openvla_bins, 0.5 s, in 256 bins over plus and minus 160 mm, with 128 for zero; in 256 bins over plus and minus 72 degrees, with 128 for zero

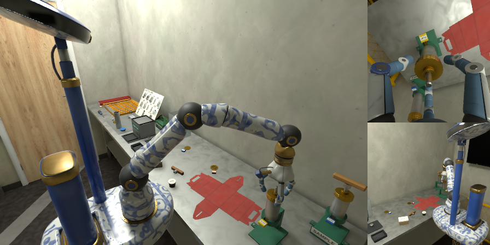R 349 274 747, 2 92 40, 28 -39 88, 72, tips 0 -44 146, 38 21 146, -38 22 147. Base. Camera 789, -2 -91 -40

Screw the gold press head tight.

128 128 127 126 33 86 129 128 128 128 128 127 129 129 128 128 128 128 128
